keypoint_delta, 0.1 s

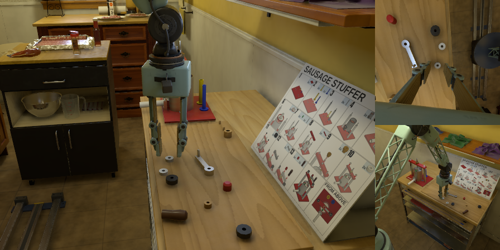R -55 454 864, 0 100 0, -100 0 10, 46. Base. Camera 1378, 0 41 91, 100 1 0

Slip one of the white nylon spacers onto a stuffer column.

R500506500500500500500500500
